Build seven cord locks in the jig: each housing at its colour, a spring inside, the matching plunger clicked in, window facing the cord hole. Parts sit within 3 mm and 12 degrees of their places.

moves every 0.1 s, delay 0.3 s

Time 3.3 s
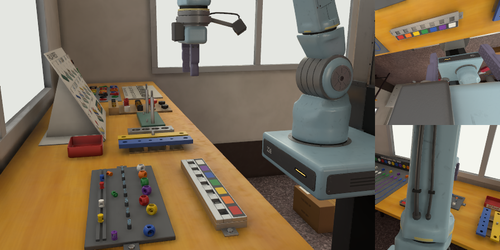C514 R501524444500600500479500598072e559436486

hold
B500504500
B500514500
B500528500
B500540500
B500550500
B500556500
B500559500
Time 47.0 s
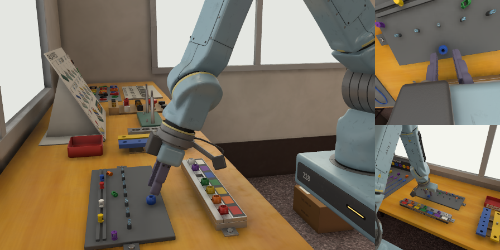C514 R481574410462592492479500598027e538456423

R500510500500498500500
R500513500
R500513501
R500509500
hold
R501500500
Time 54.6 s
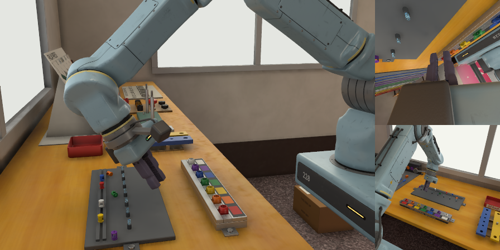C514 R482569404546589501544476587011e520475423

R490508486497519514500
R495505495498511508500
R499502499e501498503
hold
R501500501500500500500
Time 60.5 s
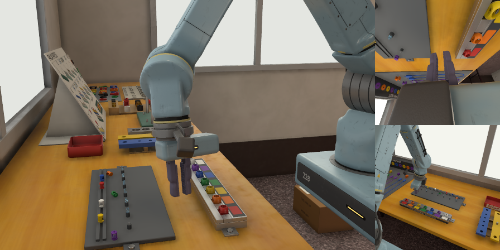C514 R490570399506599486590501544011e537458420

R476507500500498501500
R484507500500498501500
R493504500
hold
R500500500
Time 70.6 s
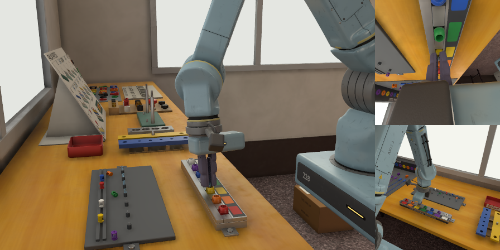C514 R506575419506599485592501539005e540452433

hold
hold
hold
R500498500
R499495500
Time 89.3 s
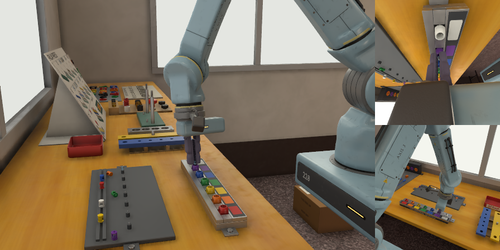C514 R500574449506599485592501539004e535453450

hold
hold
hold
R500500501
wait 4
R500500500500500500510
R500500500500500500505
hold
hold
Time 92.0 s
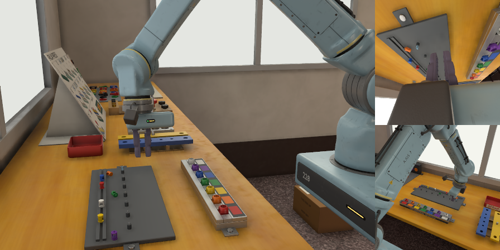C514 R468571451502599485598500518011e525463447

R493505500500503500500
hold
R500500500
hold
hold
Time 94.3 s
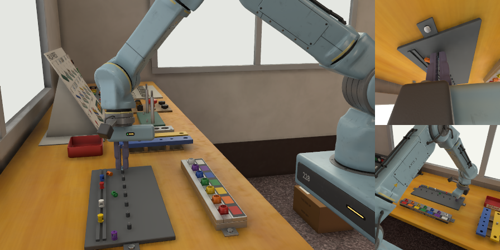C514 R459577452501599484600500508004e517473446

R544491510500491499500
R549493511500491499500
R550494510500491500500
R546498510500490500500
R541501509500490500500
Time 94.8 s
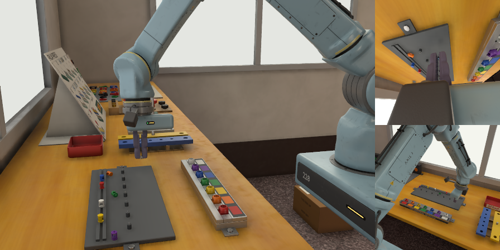C514 R472572455502599485598501519004e525463449

R530504507500492499500
R519506504500493499508
R509508502
R503507501
R500505500
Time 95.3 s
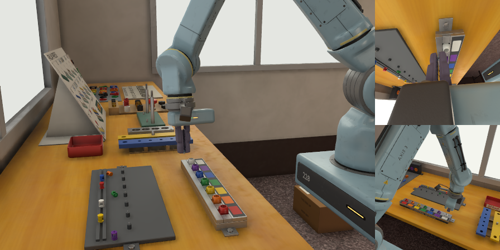C514 R495571460504599485593501536004e536453454

R499503500
R499502500
R500501500
hold
hold
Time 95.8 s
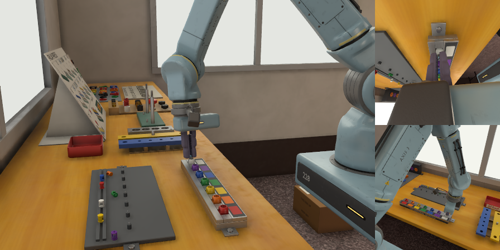C514 R497574460505599486592501539005e534454455

hold
R501500500
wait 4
R500500500500500500510
R500500500500500500505
hold
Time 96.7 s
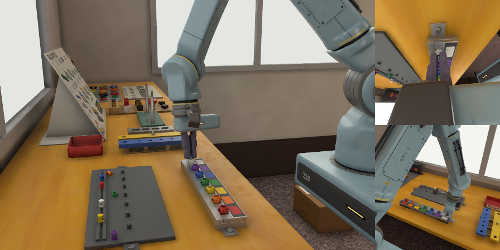C514 R498575460505599486592501539005e534454456

hold
hold
R499497500
R499495500500498500500
R498495502500490500500
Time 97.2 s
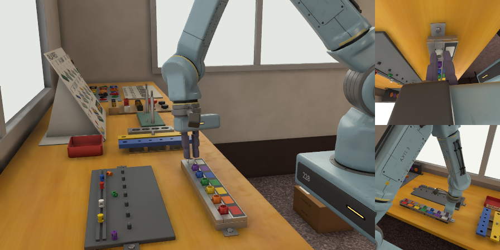C514 R498575460505599486592501539011e534454456

R495496504500481500500
R491497507500473499500
R489497509500469498500
R488498510499467498500
R490499508498468498500
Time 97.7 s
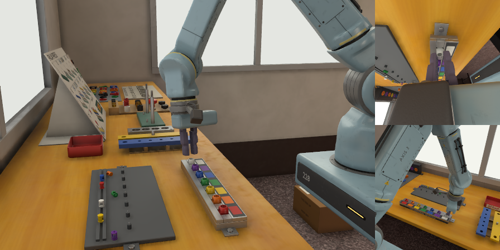C514 R496573461507599487585501552011e535454456

R492500506498471498500
R495501504498477498500
R498502502499487499500
hold
hold
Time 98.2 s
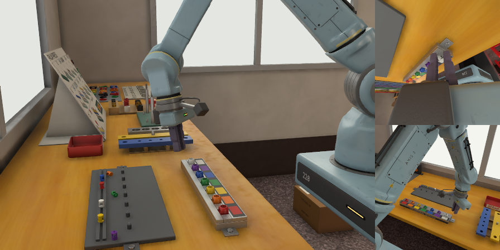C514 R491572465517598492542500591011e531458460

R500499500500500500500
hold
R498499499500501500504
R492497495501502501500
R484494488502504503500
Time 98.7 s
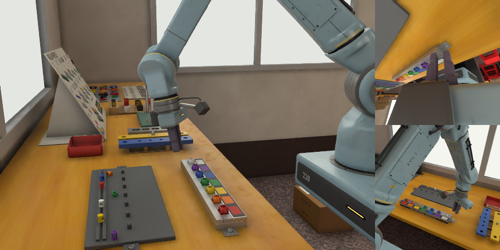C514 R491572466519598493530500595011e530458461

R473494479502505504500
R463496474502506504500
R459499470502507504500
R460501470503507505500
R460502470503507505500
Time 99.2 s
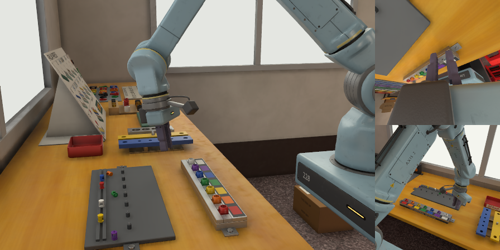C514 R479569458514599495538499593015e528460455

R460504470502507505500
R463506474501506505500
R467507477501506505500
R477507483502506505500
R485507488501505504500
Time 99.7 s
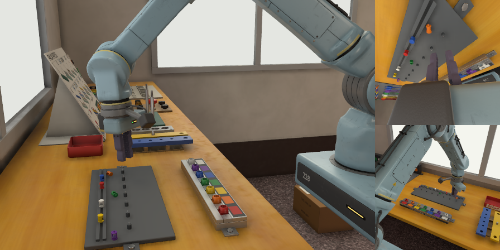C514 R459570443506600498548499587015e521468445

R493505495
R498502499500501501500
R500500500
hold
hold
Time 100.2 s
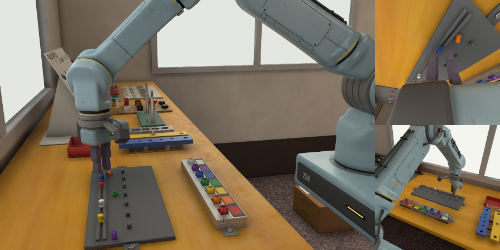C514 R450574437500600499555501583015e516475438

hold
R500503500
R500507500
R500508500
R500506500
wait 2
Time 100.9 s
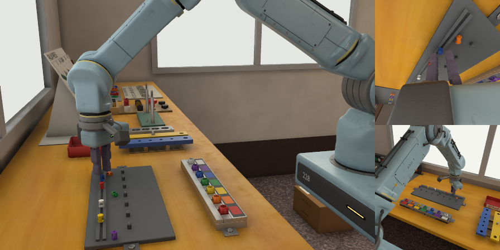C514 R450575437499600500555501583015e516476438

R500500500500500500485
hold
hold
hold
hold
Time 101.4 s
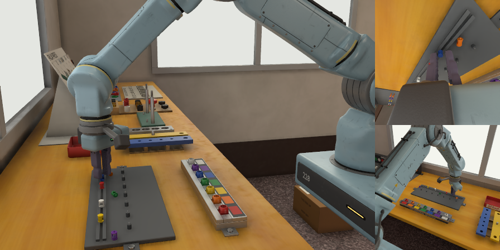C514 R450577437499600499555501583014e515477438

hold
hold
hold
R500496500e501497504
R502492500500499500500
R508490501501495499500
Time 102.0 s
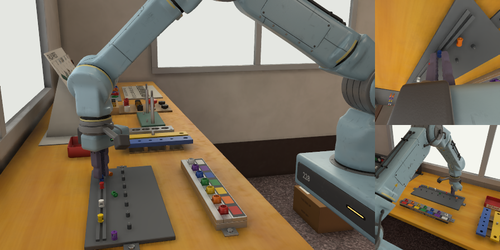C514 R450577437499600499555501583008e515477438

R517490500501490497500
R529490500500487495500
R539491501500485495500
R543492501500483495500
R544494501500483494500
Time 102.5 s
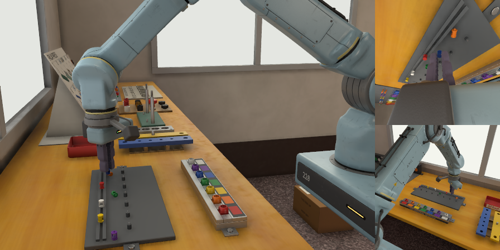C514 R457572437503600500544498590008e519471440

R544495502500484494500
R543496501500484495500
R544497501499483495500
R543499500499484494500
R540500501498484494500
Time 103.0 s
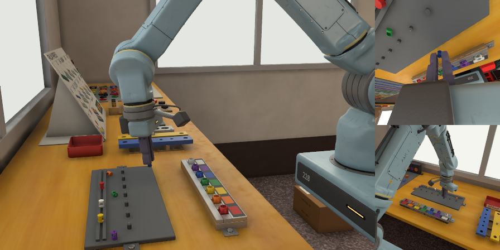C514 R479569437511599502518496598008e527461442

R536501501498484494500
R526504501498486494500
R516506500499489495500
R508507500499493497500
R503506500
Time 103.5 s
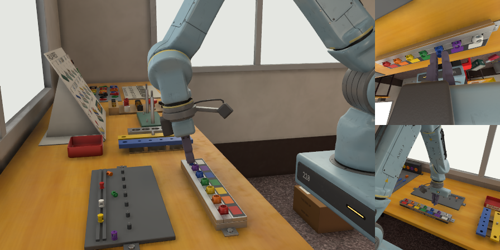C514 R501569438521598504485499599008e536453445

hold
R499501500
hold
hold
R500501500500501501500
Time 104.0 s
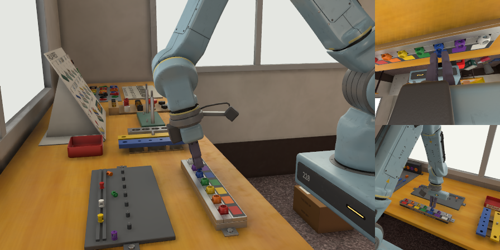C514 R503572438523597505478500598008e534454445

R500501500499501502500
R500502499
R500502500500501501500
R500502500499501505500
R500501500498500511500
R501502500497500515500
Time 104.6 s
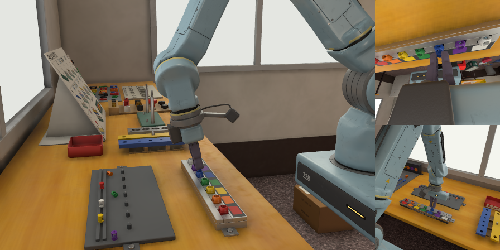C514 R503572437522598504480501598008e534454445

R501503500496500517500
R501503501497500511500
R501504500499500504500
hold
R500501500
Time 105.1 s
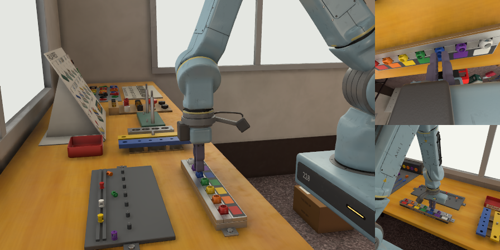C514 R503574438499600499480501598008e539451446

hold
hold
R500497500
R500494500
R500491500
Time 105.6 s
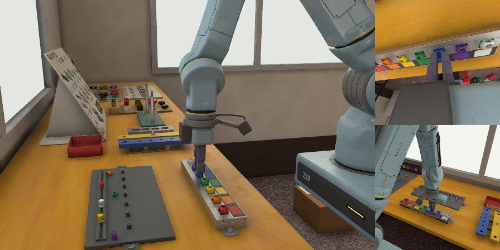C514 R503574438498600499480501598008e539451446

R499491500
R494492501501500497500
R488495503502500493500
R481498505502500490500
R478499506503500488500
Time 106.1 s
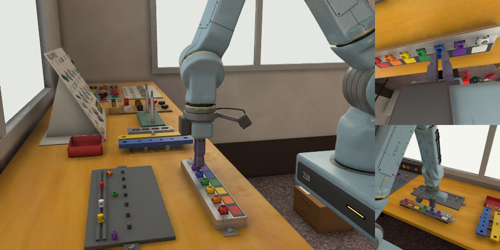C514 R503571438498600499480500598008e541449447

R481501505503500489500
R488502503502500491500
R495502502501500495500
R498501501
hold
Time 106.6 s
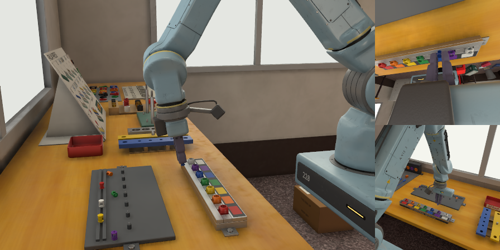C514 R493570440517598504480500598008e534454447

hold
R506499498
R513497496
R518497495500499499500
R520500494
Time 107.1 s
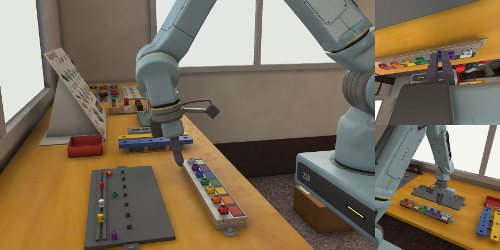C514 R493570440520598504480500598008e532456447

R518502495500499499500
R512503497500499499500
R506505498
R502506499
hold
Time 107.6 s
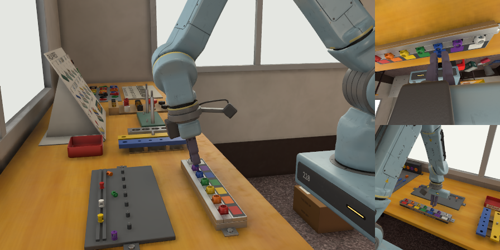C514 R502570438521598504478500598008e535453446

hold
hold
R500501500
R500502500499501501500
R500503500
R500503500500500501500
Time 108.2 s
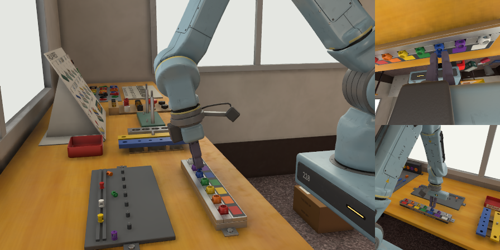C514 R503572437521598504478500598008e535454445

R500502500499500505500
R500501500498500511500
R501501501496500515500
R501503500496500516500
R501503500497500511500
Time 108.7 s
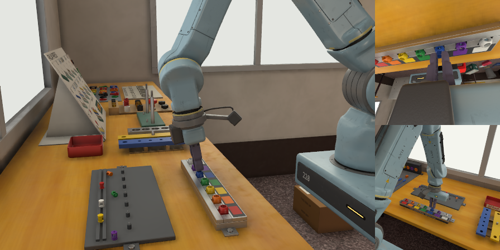C514 R503573438513599502479501598008e536453446

R501503499499500504500
hold
hold
hold
hold
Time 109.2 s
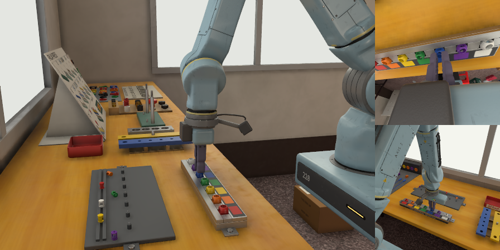C514 R503574437497600498479501598008e539450447

R500502500
R500504500
R500506500
R500507500
R500503500
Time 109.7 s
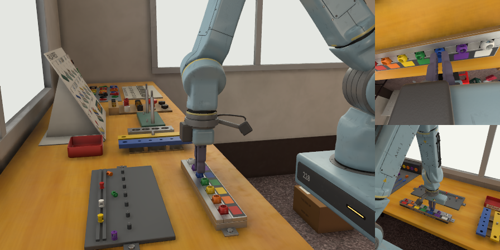C514 R503575437497600498479501598008e539450446

R500500500
R500498500
R500496500
hold
hold
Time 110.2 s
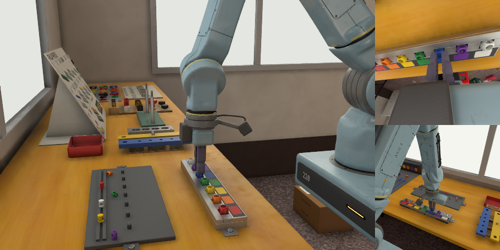C514 R503575438497600498479501598008e539451447

hold
R500501500
R500503500
hold
R500501500500500500510
R500500500500500500507
